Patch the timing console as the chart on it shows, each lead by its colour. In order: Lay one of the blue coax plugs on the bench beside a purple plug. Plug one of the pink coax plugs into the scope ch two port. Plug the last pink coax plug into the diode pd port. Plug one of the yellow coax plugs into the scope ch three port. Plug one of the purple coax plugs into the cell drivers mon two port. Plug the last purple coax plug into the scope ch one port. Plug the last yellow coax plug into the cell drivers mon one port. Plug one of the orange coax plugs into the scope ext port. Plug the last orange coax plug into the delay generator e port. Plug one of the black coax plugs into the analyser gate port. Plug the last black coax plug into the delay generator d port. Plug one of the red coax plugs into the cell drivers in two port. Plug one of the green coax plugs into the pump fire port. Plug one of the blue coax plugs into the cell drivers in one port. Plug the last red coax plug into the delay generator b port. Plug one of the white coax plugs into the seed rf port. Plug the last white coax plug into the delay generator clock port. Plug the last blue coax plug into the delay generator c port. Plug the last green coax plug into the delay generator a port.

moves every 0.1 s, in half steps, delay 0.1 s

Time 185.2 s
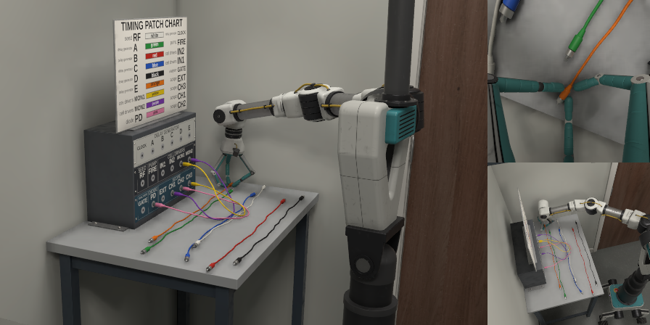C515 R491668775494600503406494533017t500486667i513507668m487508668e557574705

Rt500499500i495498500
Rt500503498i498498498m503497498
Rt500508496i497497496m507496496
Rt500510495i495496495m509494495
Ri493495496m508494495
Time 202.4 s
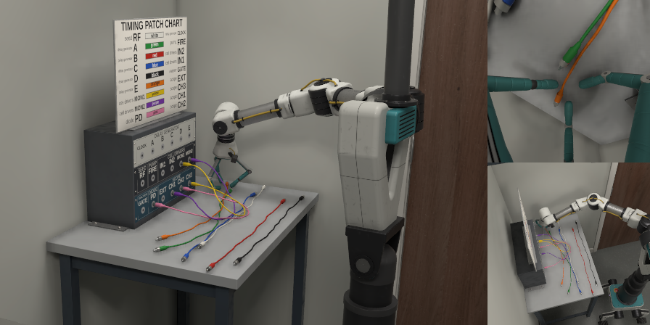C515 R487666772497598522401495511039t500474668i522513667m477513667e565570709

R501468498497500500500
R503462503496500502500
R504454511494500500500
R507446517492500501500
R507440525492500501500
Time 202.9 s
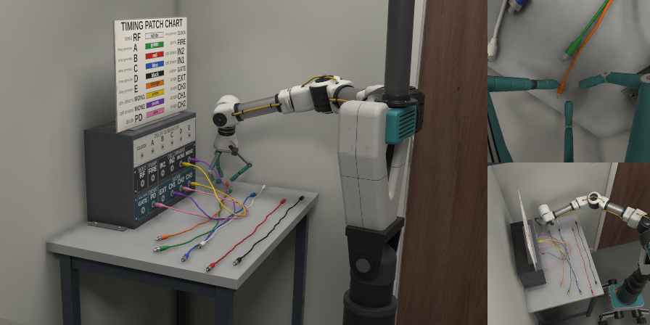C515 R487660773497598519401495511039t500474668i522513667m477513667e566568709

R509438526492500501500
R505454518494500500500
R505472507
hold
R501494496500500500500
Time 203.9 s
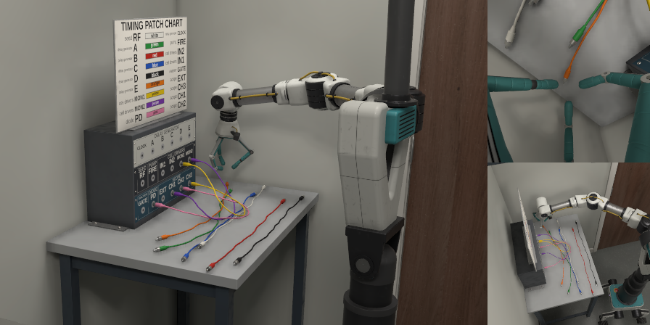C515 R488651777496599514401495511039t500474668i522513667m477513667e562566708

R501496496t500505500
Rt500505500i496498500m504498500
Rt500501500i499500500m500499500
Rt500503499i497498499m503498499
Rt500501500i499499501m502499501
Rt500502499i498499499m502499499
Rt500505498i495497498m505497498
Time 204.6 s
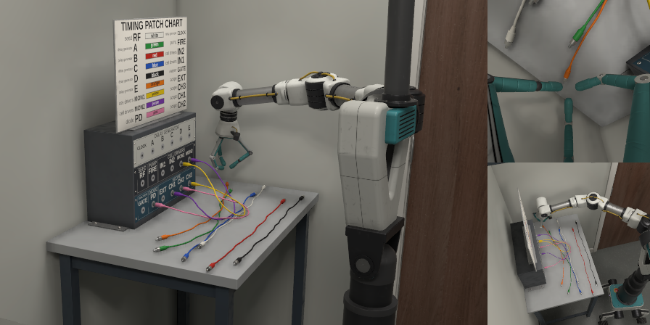C515 R488651777496599514401495511024t500482667i516509667m484509667e561566708

Rt500500501i499500500m501500500
Rt500498501
Rm498501502
Rt500499500i501500501
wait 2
R502494494
hold
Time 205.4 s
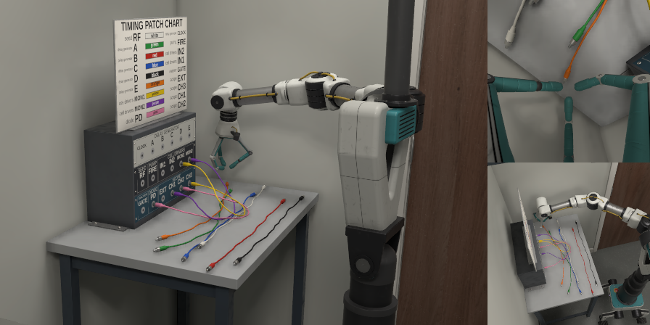C515 R488651777496599514401495511023t500482667i515509668m485509668e561566708

hold
hold
hold
R503496505503486500500
R501496517504472501500
R502498525506460500500
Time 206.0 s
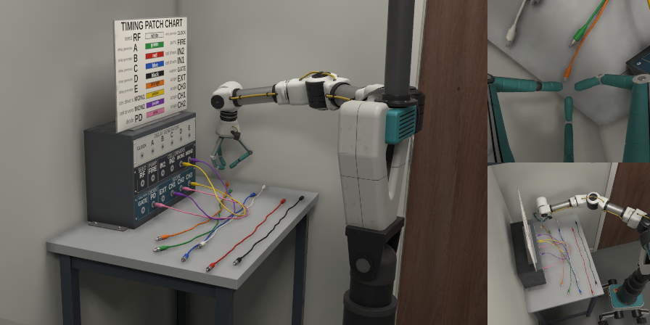C515 R488651778496599515400495507023t500482667i515509668m485509668e562565708

R500498527506458500500
R501498517504470501500
hold
R504496498502494501500
hold
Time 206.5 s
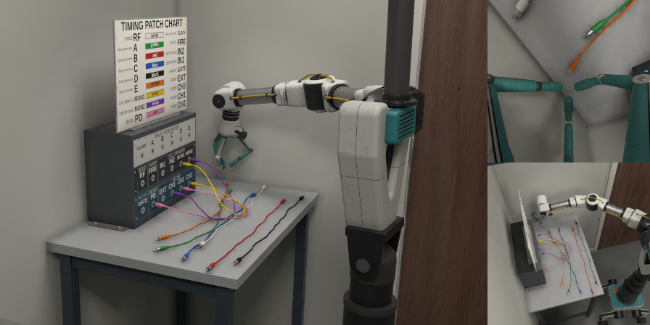C515 R487651783492598516401494486023t500482667i515509668m485509668e560567707

hold
hold
R504518480496506499500
R505540467489510498500
R504558459484512497500e463530478
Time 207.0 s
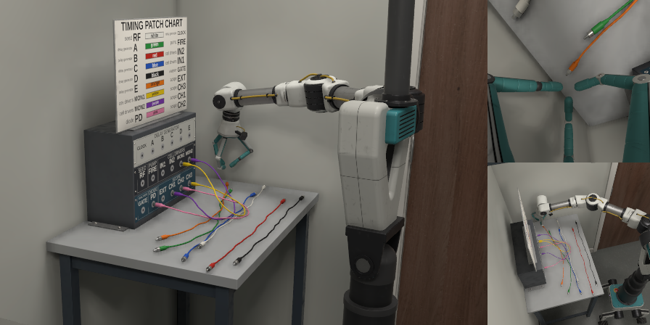C515 R487653782492599515401494486023t500482667i515509668m485509668e561567707

R503560460486510498500
R504552469491508498500
R506542478
R505530488499502502500
R502522491
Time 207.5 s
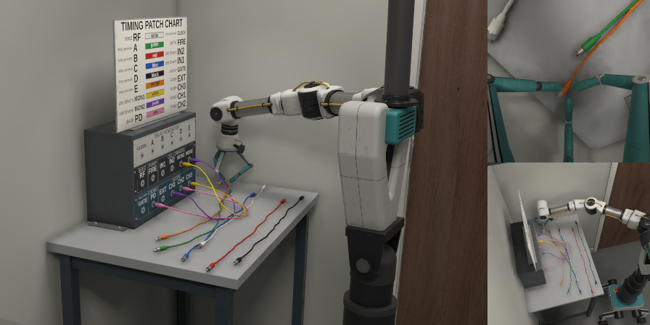C515 R488665776495600508400495493023t500482667i515509668m485509668e557572705

hold
hold
hold
hold
Rt500503500i497499500m503499500
Rt500505500i496498500m505498500
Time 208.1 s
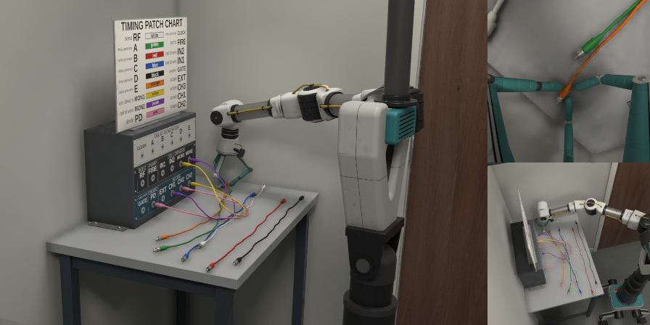C515 R488667775494600507400494493023t500482667i515509668m485509668e556574705

Rt500505500i496497500m504497500
Rt500505500i496497500m504497500
Rt500499500i496497500m500499500
Rt500501499i499499499m502498498
Rt500505497i497498497m505496496
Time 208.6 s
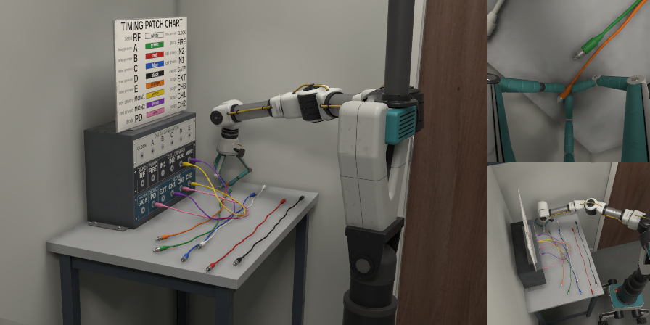C515 R488667775494600507400494493012t500486668i509505668m489507668e556574705

Rt500509495i494496495m508495495
Rt500509495i492495495m508494495
hold
Ri495494497m504493497
Ri497494498
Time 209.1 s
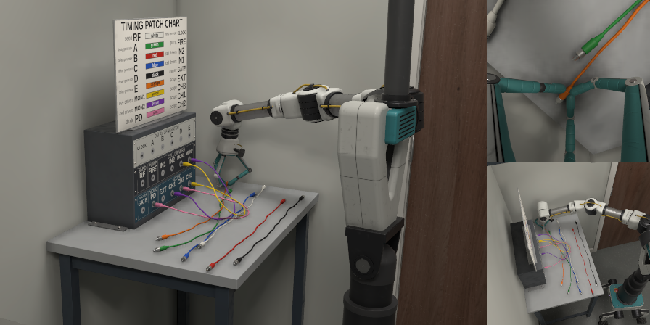C515 R488667775494600507400494493007t500488666i505506665m494507666e556574705

hold
hold
R505482494t500513493i491490492m510489492
R504466493503496500500t500520487i483485485m518484485
R508444488504490498500t500521486i482484484m519483483
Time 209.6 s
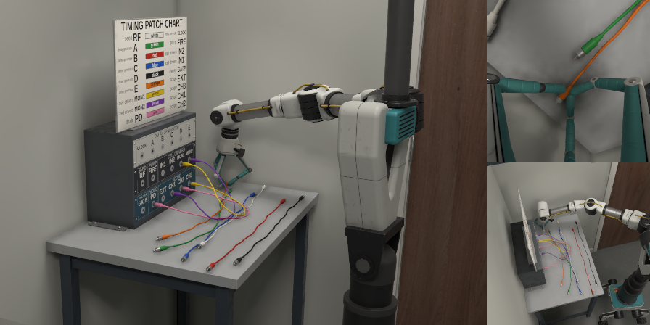C515 R488666775494600507400494493005t500488666i505505666m495507666e557574705

R513426479505482497500i482484483
R522410463507470495500t500518490e566446531
R529394448509460492500
R534386434512450492500
R532382427515444492500
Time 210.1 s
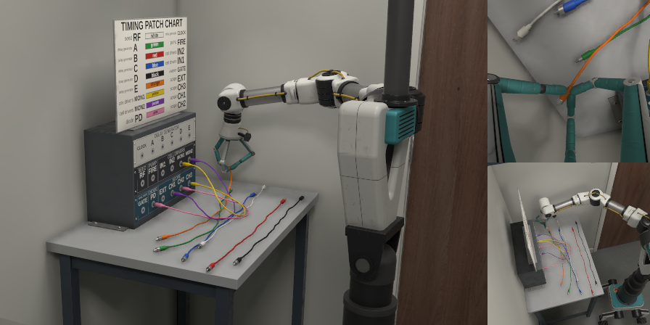C515 R491650770495599512403498474004t500490663i505505666m496507666e570564711

R521390428515438492500
R509400431517436493500
R496416435518436495500t500517491i481483482m517482482e546468503
R489430440518436497500e536472502
R483438440518438497500
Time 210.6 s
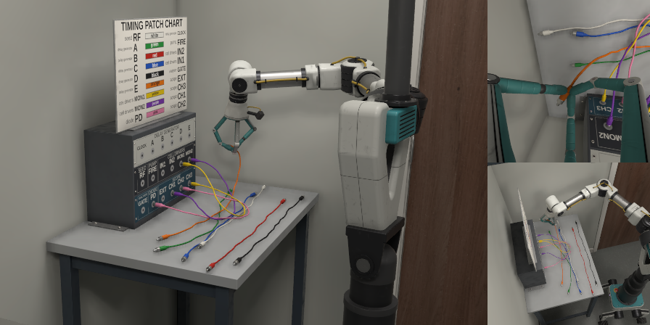C515 R493629757492597522424508435004t500490663i505505666m496507666e587555714

R478444443517438499500
R468446448517436502500
R460446452517436504500t500517492m516481482
R449448458516438506500
R442454463515442507500
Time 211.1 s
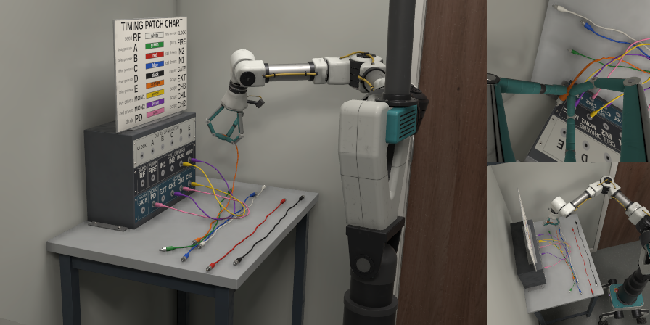C515 R487617747480594528461519410004t500490663i505505666m496507666e592551714

R436472476512450508500
R438492486509460505500e473498498
R444518497506476502500
R452534503503488503500t500516493i482483481
R459540507
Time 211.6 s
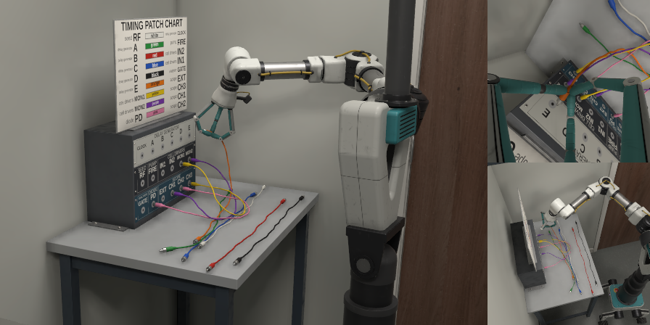C515 R473615744468591527489525404004t500490663i505505666m496507666e589550713

R470538511
R481524507
hold
R498500499502500501500
R501496496
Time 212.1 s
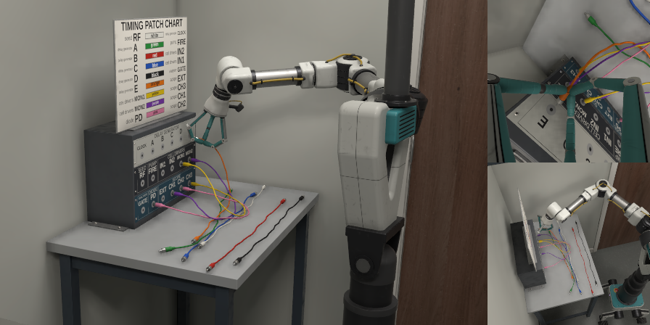C515 R468621746467591527490524404004t500490663i505505666m496507666e583553713

Rt500516494i482483480m515480481
hold
hold
hold
hold
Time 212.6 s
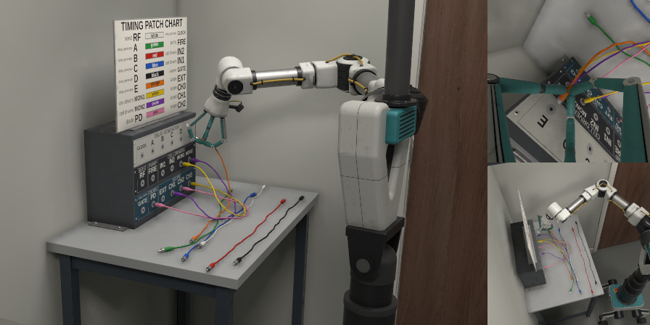C515 R468621745467590527489525404004t500490664i505505666m496507666e583553713

R501498498
hold
hold
R500496497t500515494i482482479
hold
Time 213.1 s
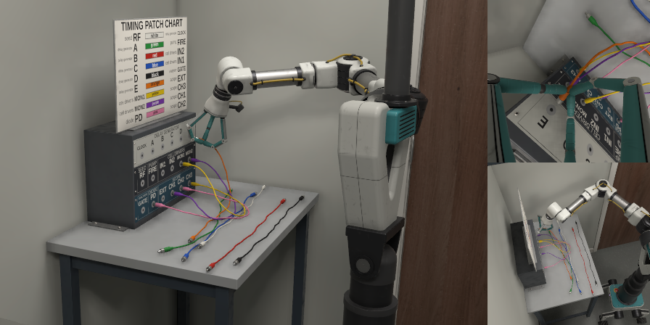C515 R468621746467590527489525404004t500490664i505505666m496507666e583553713

hold
hold
hold
Rt500515495m514480481
hold
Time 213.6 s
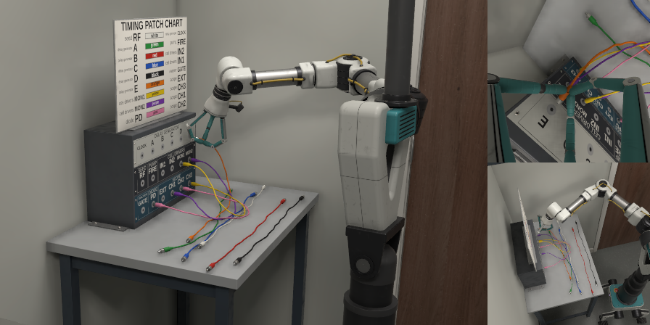C515 R468621746467590527489525404004t500489664i505505666m496506666e583553713

hold
Rt500513497i485484482m511481484
hold
hold
Rt500521489i486484483
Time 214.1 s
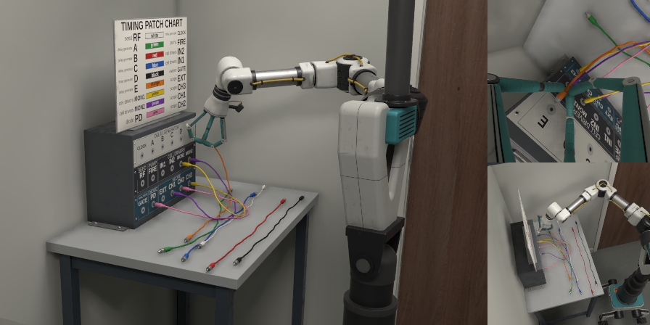C515 R468621745467590527490525404005t500484670i504503664m495504665e583553713

Rt500526483i484491489m513483486
Rt500529479i485496494m513487493
Rt500522482i483499496m521494494
hold
Rt500505500i501508511m500505510
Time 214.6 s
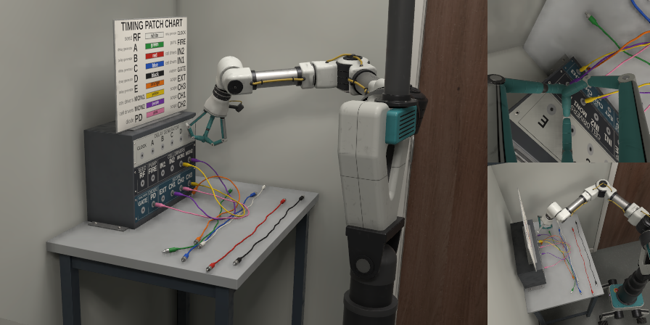C515 R468621746467590527489525404000t500492668i501493656m498501659e583553713

Rt500505500i502508512m497498508
Rt500504497i503507509m496497504
Rt500510492i496501503m508492494
Rt500506495i501503506m504496497
hold
